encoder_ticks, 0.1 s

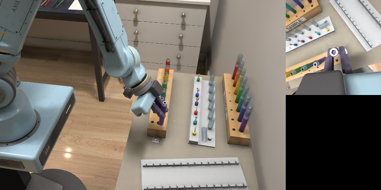R joints -28 28 -16 136 30 -25 12, 523 69 116, 64 -10 -76, -23 -97 -6, 14. Torso joints 506. Camera 546 -500 684, -11 74 -67, 99 15 1
1727,2367,1861,3592,2388,1765,2189,14,506

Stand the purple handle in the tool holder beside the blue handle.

1672,2386,1849,3620,2432,1673,2199,0,506
